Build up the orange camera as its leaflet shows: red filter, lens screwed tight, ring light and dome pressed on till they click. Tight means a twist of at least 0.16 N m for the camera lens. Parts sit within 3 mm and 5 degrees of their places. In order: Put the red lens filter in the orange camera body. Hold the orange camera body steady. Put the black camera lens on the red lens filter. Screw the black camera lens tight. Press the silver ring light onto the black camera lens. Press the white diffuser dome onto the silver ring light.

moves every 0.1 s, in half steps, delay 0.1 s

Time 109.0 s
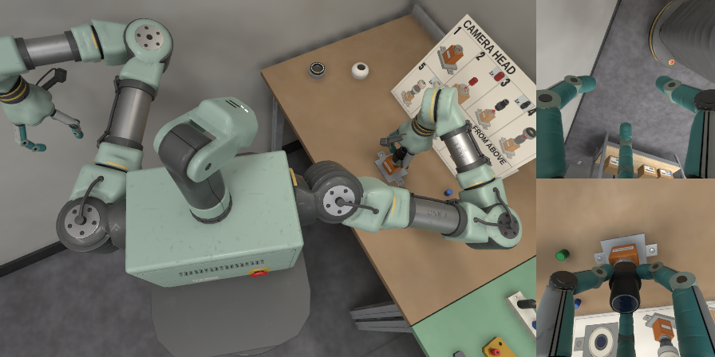C567 R595718362500600500538500592030t500476646i520511646m480513646e616681298 L376677355500600500599500488081t500549646i542476646m458476646e438637380

R500494497500526500500
hold
hold
R498496497500500500500m534473470
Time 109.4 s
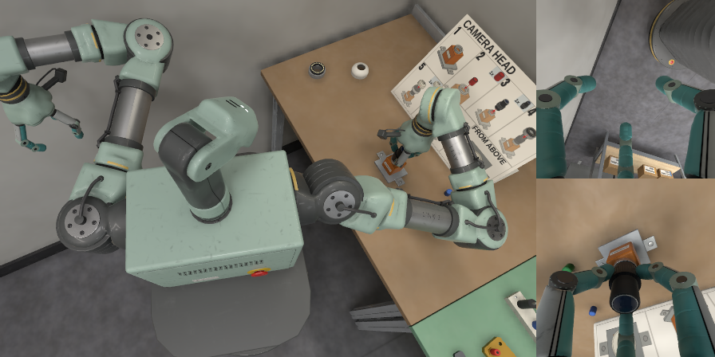C567 R595718362500600500549500587030t500476646i520511646m480513646e615684299 L376677355500600500599500488081t500549646i542476646m458476646e438637380

hold
hold
hold
hold
R500496497500492500500t500517492i480487489m520485488
